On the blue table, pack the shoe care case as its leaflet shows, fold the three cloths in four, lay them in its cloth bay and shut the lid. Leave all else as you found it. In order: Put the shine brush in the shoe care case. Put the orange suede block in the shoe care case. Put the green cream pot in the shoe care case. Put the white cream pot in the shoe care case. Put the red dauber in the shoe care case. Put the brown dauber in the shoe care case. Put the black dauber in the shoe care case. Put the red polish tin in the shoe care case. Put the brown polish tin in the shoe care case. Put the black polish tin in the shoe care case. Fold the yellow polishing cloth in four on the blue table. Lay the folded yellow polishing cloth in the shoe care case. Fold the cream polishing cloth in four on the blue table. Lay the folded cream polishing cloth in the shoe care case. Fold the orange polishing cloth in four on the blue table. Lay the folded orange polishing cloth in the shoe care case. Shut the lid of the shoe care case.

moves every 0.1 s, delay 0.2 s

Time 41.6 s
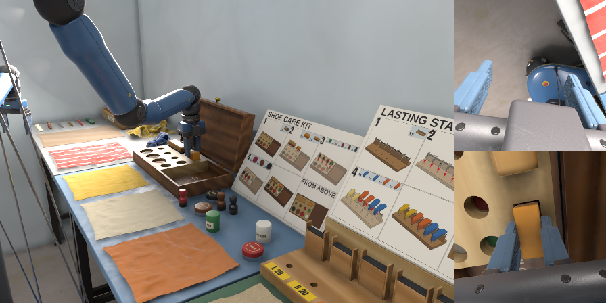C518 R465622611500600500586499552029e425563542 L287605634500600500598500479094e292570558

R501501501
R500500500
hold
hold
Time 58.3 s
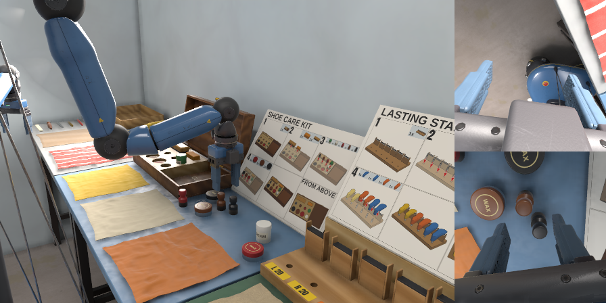C518 R498618520499600501584500554055e421576503 L287605635500600500598500479094e292570558

R523501460
R523501460
R523501460
R523502460
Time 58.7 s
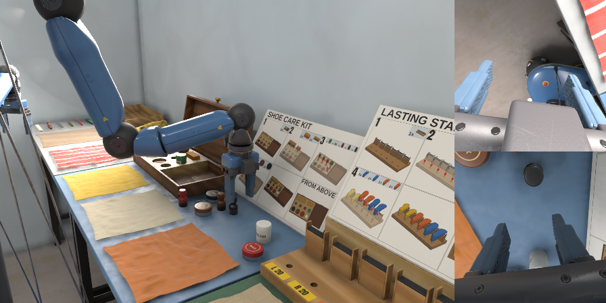C518 R508618502499600501584500554056e429574500 L287605634500600500598500479094e292570558

R523503462
R521506465
R515512475
R508518486
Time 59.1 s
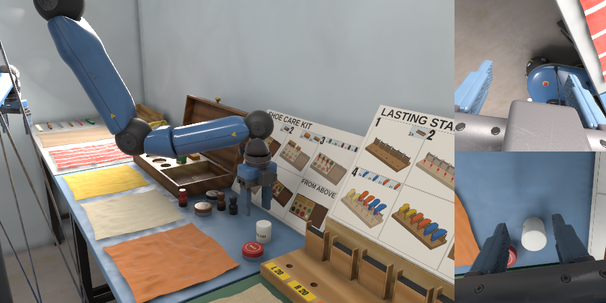C518 R518620485499600501584500554056e438570494 L287605634500600500598500479094e292570558

R503520494
R501517499
R500509501
hold
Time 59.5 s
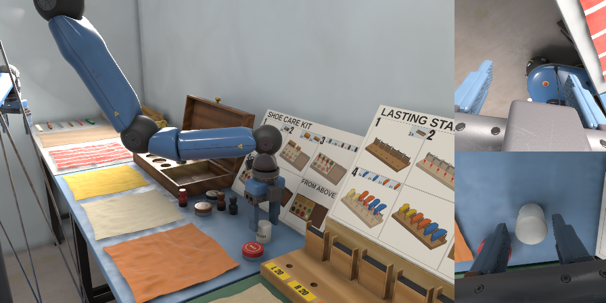C518 R521628479499600501584500554056e443567491 L287605634500600500598500479094e292570558

hold
R500500500500499500492
hold
hold
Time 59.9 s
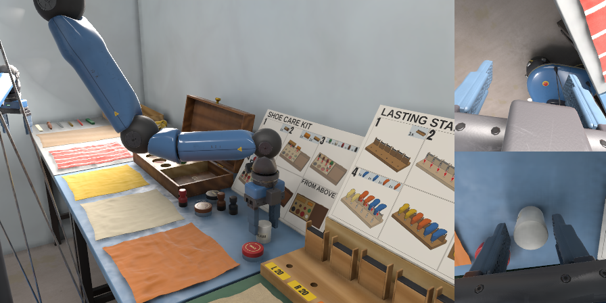C518 R521629479500600500584500554056e443567492 L287605634500600500598500479094e292570558

hold
hold
R500499500500501500492
hold
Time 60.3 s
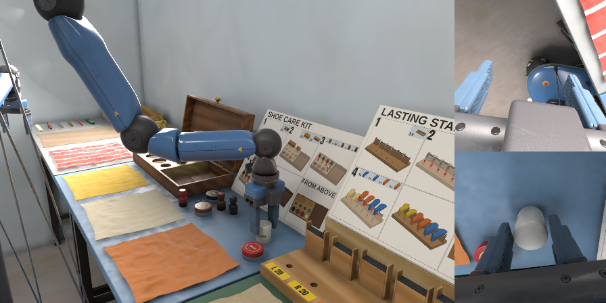C518 R521629480500600500584500554048e443567492 L287605635500600500598500479094e292570558

R500500500500500500492
hold
R500500500500500500492
hold
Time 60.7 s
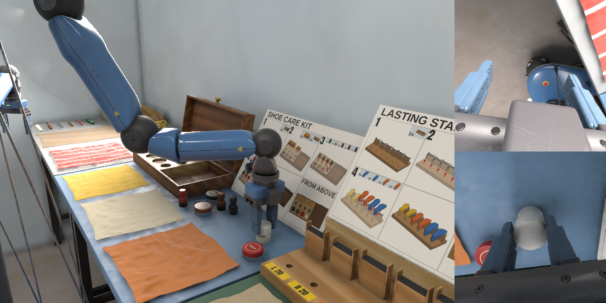C518 R521629480500600500584500554038e443567492 L287605634500600500598500479094e292570558

hold
R499487500
R498474502
R494468508
R487469517
R479478527
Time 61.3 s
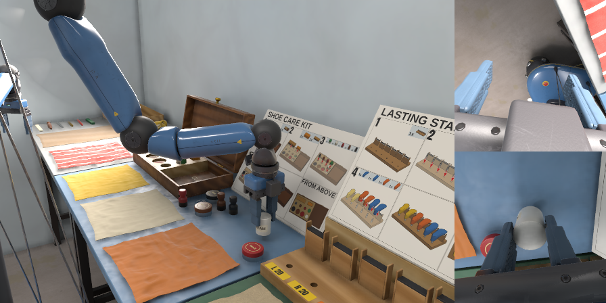C518 R521622480500600500584500554038e442568492 L288605634500600500598500479094e292570558

R474488534500500500500
R472495537
R472498537
R472500537
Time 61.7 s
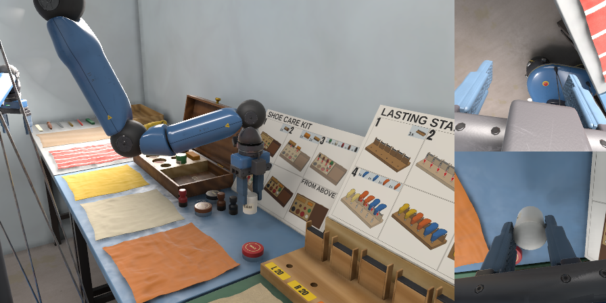C518 R511613493500600500584500554038e435571496 L287605634500600500598500479094e292570558

R472500538
R472500538
R472500537
R472500537
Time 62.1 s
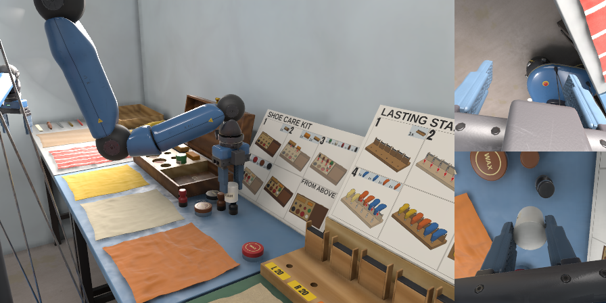C518 R499613510500600500584500554038e424575500 L287605634500600500598500479094e292570558

R472500537
R472500538
R472500538
R472500538
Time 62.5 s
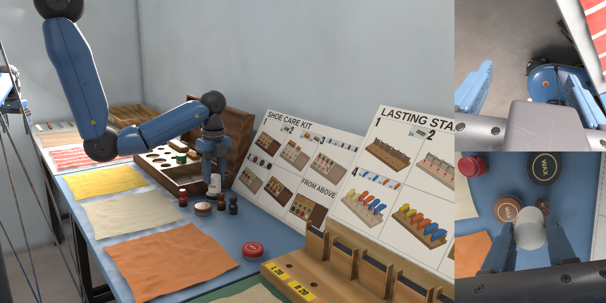C518 R487613526500600500584500554038e415577503 L287605635500600500598500479094e292570558

R473500538
R473500538
R473500538
R473500538
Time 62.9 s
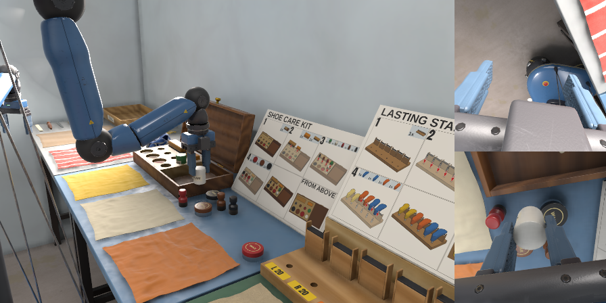C518 R474613543500600500584500554038e409578504 L287605635500600500598500479094e292570558

R473499538
R473499539
R473500539
R474500539
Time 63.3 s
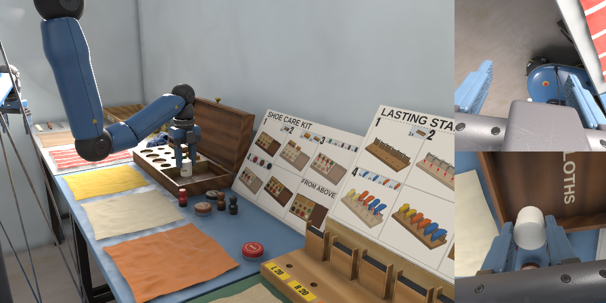C518 R462613560500600500584500554038e408578506 L287605634500600500598500479094e292570558

R474500538
R475499536
R477500533
R481501528
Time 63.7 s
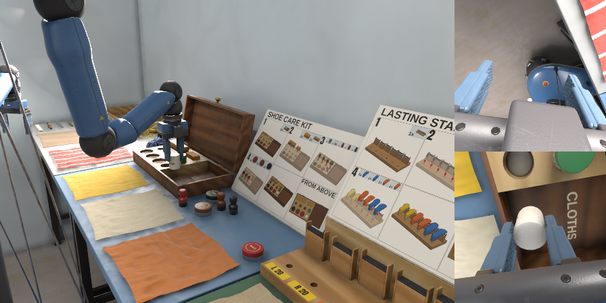C518 R450614577500600500584500554038e409577511 L287605635500600500598500479094e292570558

R486502522
R491505515
R494507509
R497505504
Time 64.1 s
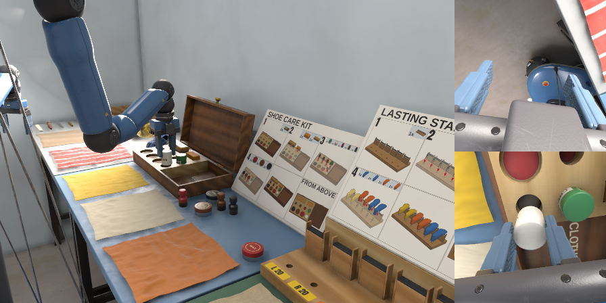C518 R443614588500600500584500554038e410576518 L287605635500600500598500479094e292570558

hold
hold
hold
R500502499
R500504500
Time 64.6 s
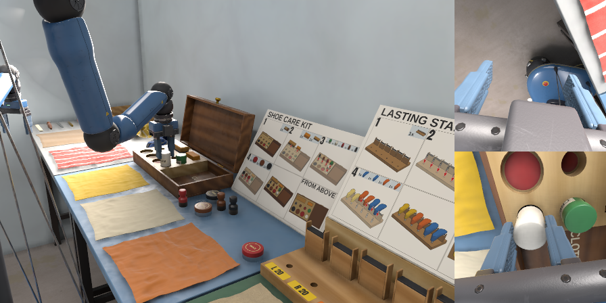C518 R442616590500600500584500554038e409575519 L287605634500600500598500479094e292570558

R500505500
R500504500
R500505500
R500505500
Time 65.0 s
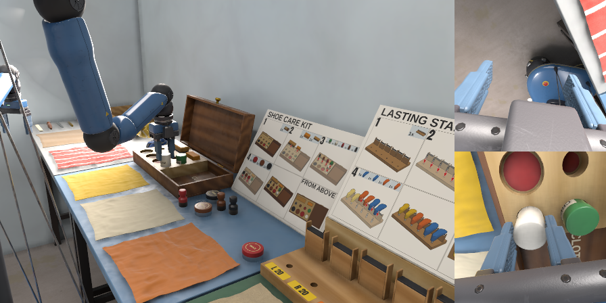C518 R442618590500600500584500554038e409576519 L287605635500600500598500479094e292570558

R500504500
R500504499
R500505499
R500505500
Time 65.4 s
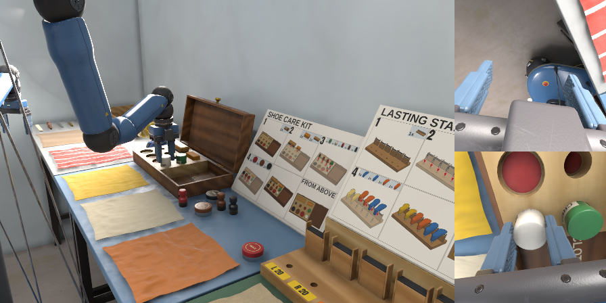C518 R442620590500600500584500554038e409576518 L287605635500600500598500479094e292570558

R500504500
R500506500
R500508500
R500500500
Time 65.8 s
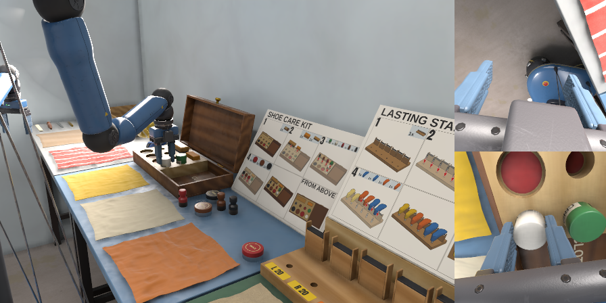C518 R442622590500600500584500554039e409576518 L287605634500600500598500479094e292570558

hold
hold
R500500500
hold
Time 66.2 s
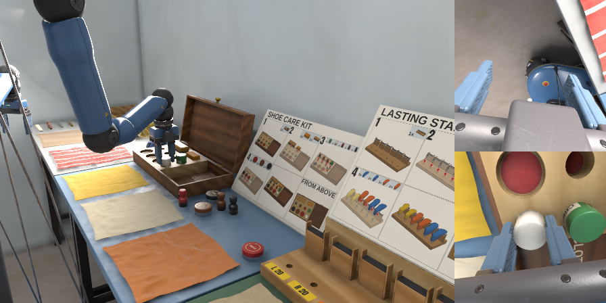C518 R442622590500600500584500554039e409576518 L287605635500600500598500479094e292570558

hold
R500500500500500500510
R500500500500500500508
hold
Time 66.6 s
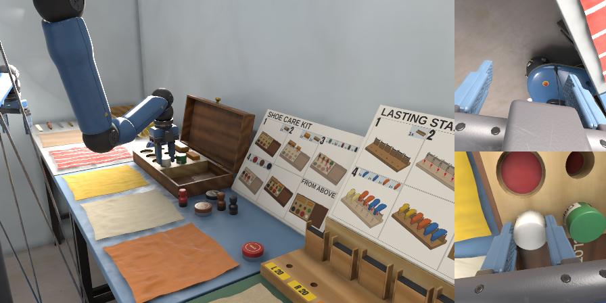C518 R442622590500600500584500554038e409576518 L287605634500600500598500479094e292570558

hold
hold
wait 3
R500499500 L500498500
R500493500e500493500 L500493500e500493500
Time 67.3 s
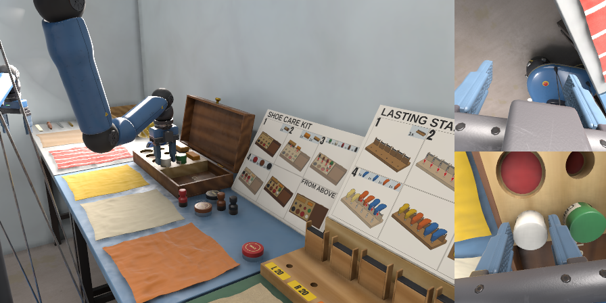C518 R442622590500600500584500554046e409576518 L287605635500600500598500479094e292570558

R500486500e500485500 L500486500e500485500
R500483500e500482500 L500483500e500482499
R500486499e500485500 L500486499e500485499
R500492499 L500493499
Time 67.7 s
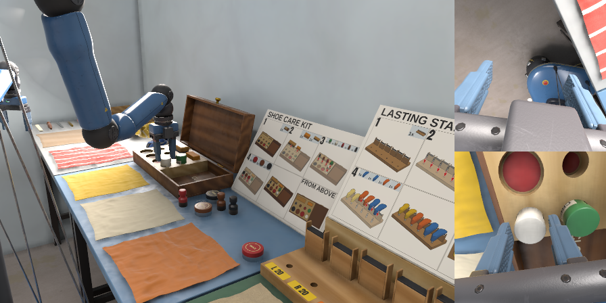C518 R442617590500600500584500554046e409573518 L287601635500600500598500479094e292567558

L500498500
hold
hold
hold
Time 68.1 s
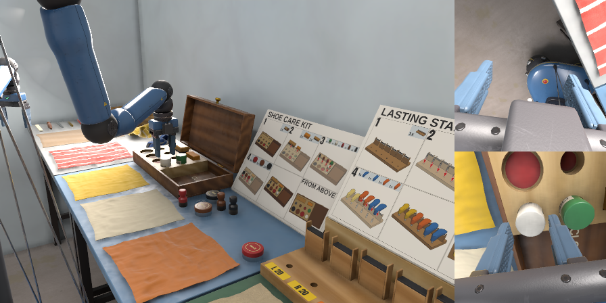C518 R442615589500600500584500554046e409569518 L287598634500600500598500479094e292563558

R504499489
R508498477
R511498468
R513498464
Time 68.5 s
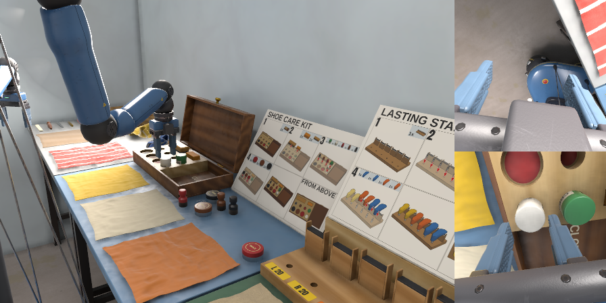C518 R443615586500600500584500554046e409569517 L287598635500600500598500479094e292563558

R515499461
R515500460499500499497
R515501459
R515502459
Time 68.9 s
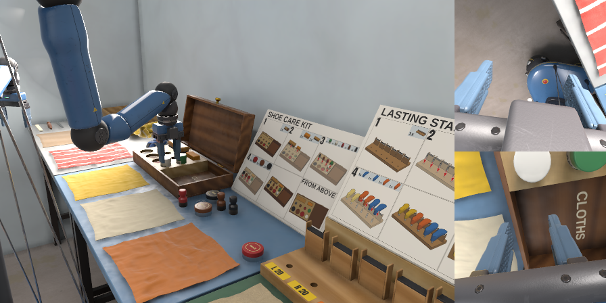C518 R449614570500600501584500554046e406571507 L287598634500600500598500479094e292563558

R515503460500500500496
R515503460
R515504460
R515506461
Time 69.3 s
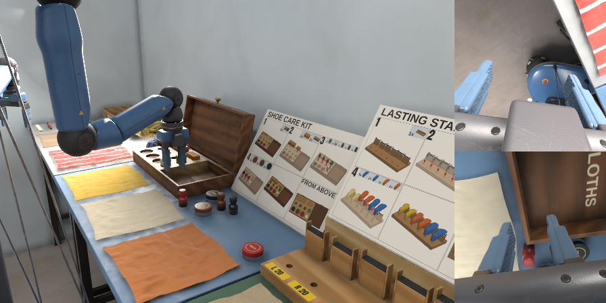C518 R455615552500600501584500554042e400571498 L287598635500600500598500479094e292563558

R514509464
R512513469499500500497
R508518479
R504521490
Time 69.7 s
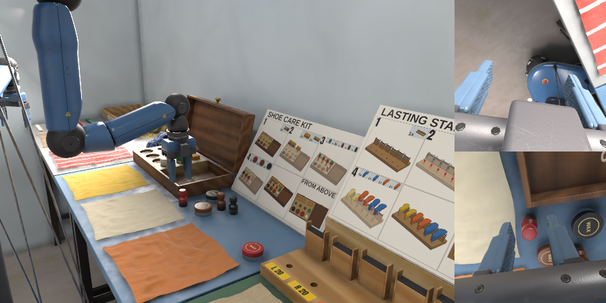C518 R462618536500600501584500554039e395571495 L287598635500600500598500479094e292563558

R501519497
R500516499
R500509500
hold
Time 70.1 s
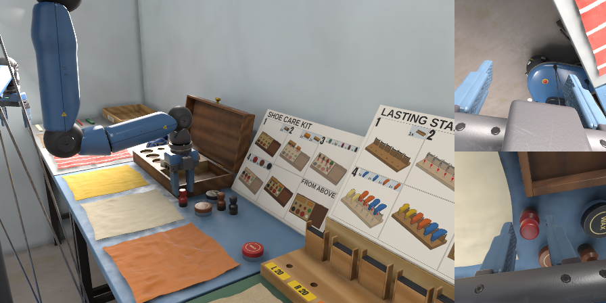C518 R463627532500600500584500554039e393571494 L287598635500600500598500479094e292563558

hold
R500500500500500500492
hold
hold
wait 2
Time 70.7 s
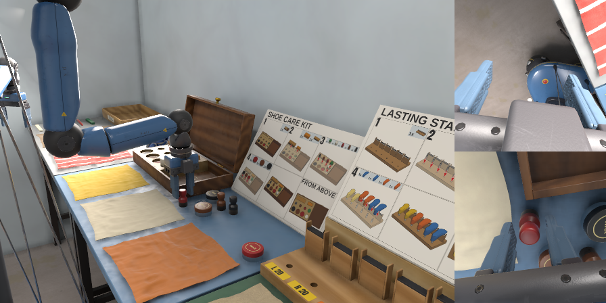C518 R463628532500600500584500554039e393571494 L287598635500600500598500479094e292563558

R500499500500500500492
hold
R500500500500500500492
hold
